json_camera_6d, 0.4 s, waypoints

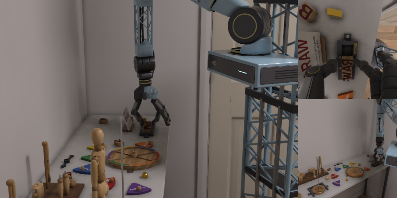R -5 105 2032, 6 97 24, 99 -4 -10, 31, tips 0 -28 175, 30 96 176, 0 26 178, -30 96 176. Camera 647, -1 -97 -25
{"arm": {"position": [-0.005, 0.105, 2.032], "rotation": [0.088, -0.246, 0.965, 0.994, -0.039, -0.101], "gripper": 0.031, "thumb": [0.000, -0.028, 0.175], "index": [0.030, 0.096, 0.176], "middle": [0.000, 0.026, 0.178], "ring": [-0.030, 0.096, 0.176]}}

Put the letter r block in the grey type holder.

{"arm": {"position": [-0.005, 0.110, 2.030], "rotation": [0.088, -0.252, 0.964, 0.995, -0.012, -0.094], "gripper": 0.016, "thumb": [0.000, -0.021, 0.173], "index": [0.030, 0.096, 0.175], "middle": [0.000, 0.016, 0.175], "ring": [-0.030, 0.096, 0.175]}}
